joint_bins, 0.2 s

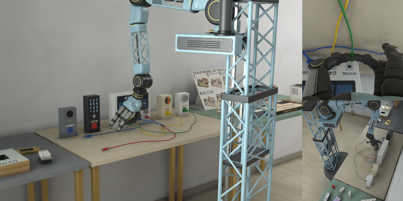R joints 0 76 5 115 7 -33 -92, 619 55 39, 38 3 -93, 7 100 6, 9, tips 0 -19 157, 30 94 176, 0 13 160, -30 94 177. Torso joints 783. Base. Camera -912 1798 638, 60 -77 -20, -79 -62 1

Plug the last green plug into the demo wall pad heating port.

128 128 128 127 128 128 128 0 128 128 128 128 128 128 128 128 128 128 128 128 128 128 128 128
